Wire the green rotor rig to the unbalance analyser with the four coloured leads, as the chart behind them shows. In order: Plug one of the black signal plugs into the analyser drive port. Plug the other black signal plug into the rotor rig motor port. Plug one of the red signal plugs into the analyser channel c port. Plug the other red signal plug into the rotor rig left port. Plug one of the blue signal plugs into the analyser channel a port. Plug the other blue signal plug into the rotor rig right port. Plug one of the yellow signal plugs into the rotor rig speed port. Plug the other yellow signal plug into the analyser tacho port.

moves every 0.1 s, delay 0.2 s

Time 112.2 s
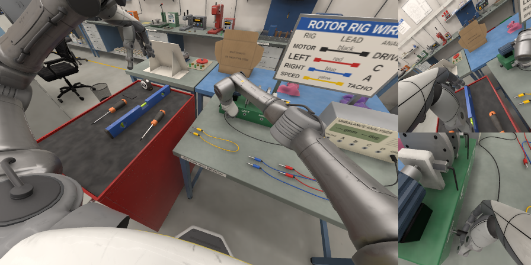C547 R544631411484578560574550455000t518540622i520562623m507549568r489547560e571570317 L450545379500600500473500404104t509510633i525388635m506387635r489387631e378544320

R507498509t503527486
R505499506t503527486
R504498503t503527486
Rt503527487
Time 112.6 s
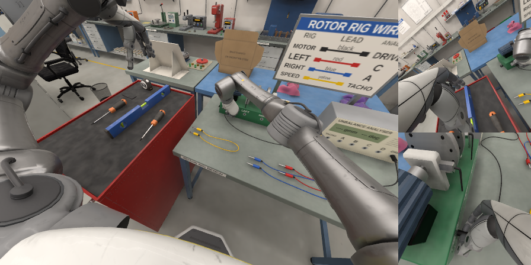C547 R545631413484578560574550455000t518540621i519562623m507549568r489547560e568568317 L450545379500600500473500404104t509510633i525388635m506387635r489387631e378544320

Rt503527486
Rt503527486
Rt503527486
R502498500t503527486
R501498498t503527486
R501498496t503527486
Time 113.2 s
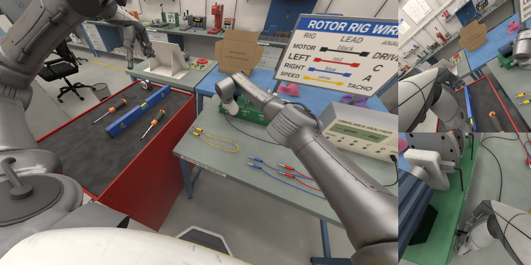C547 R545631413484578561574550456000t518540622i519562623m507549568r489547560e568568317 L450545379500600500473500404104t509510633i525388635m506387635r489387631e378544321

R500498495t503527486
Rt503528486
Rt503528486
Rt503528486
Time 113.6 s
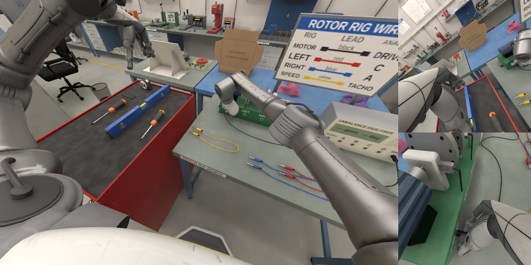C547 R545631412484578561574550456000t518539622i519562623m507549568r489547560e570569316 L450545379500600500473500404104t509510633i525388635m506387635r489387631e377544319

Rt503528485
Rt502519492i503482490
R500499497t501505498i501495498
R501499498t500499500i499500500
R501498499i499501500
